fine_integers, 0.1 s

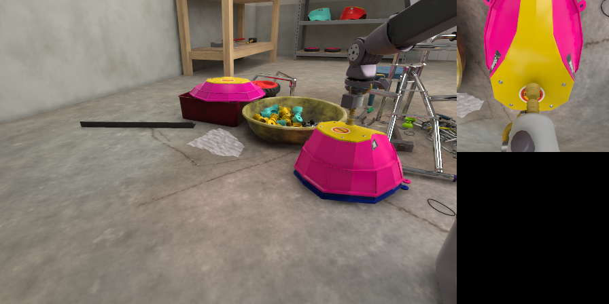R 478 -447 183, 1 1 -100, -89 45 0, 40. Camera 462 312 443, 43 -78 -45, -88 -47 -2
47796,-44664,18320,-16436,26654,10,4000

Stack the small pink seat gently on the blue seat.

47795,-44665,22411,-16446,26662,31,4000
